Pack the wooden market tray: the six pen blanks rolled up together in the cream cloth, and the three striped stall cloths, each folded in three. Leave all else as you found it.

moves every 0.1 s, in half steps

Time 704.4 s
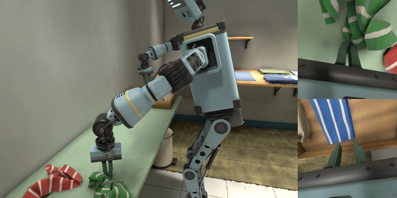C519 R493612678512599491405514528030e556534705 L455636421498600499402498482002e521541433

hold
hold
hold
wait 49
L505488505501502496500
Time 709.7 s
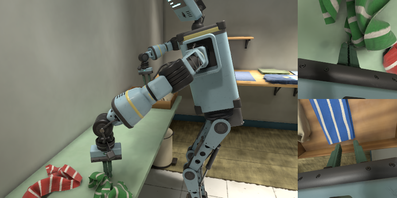C519 R493612678512599491405514528030e556534705 L455635421498600499402498482002e521541433

L507470513
L506454527497504497500
L511450543493508497500
L512450555491512498500
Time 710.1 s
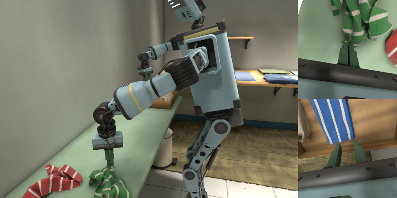C519 R493612678512599491405514528030e556534705 L457625428500600496401500487002e526539431

L513454561489512498500
L513456563489512498500
L513456563489512498500
L513458563489512498500
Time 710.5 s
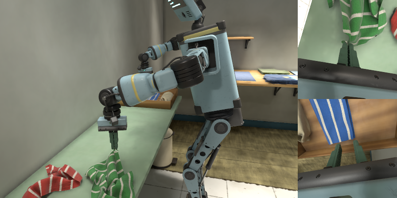C519 R493612678512599491405514528030e556534705 L460615442500599488400500497002e530537429

L513460563489512498500
L512468567492512500500
L509478572494512499500
L510486574496510499500
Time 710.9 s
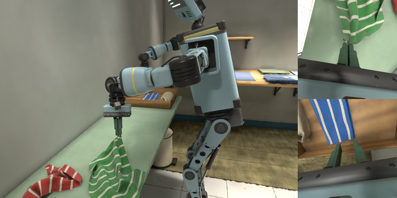C519 R493612678512599491405514528030e556534705 L463609457499598482400500506002e529537430

L508492578496510499500
L508494578498510500500
L508494578498510500500
L510494578496510501500
